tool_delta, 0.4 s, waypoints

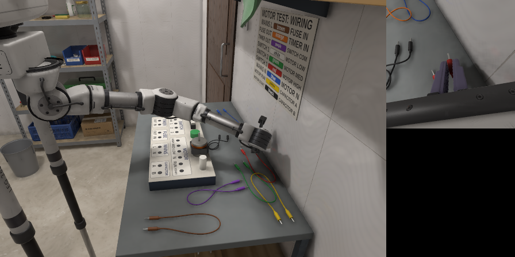R 249 586 889, 13 60 79, 99 -2 -15, 10. Base. Camera 636, -1 50 87, 100 1 0

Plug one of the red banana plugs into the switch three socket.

R547469365495480493490 B500500500
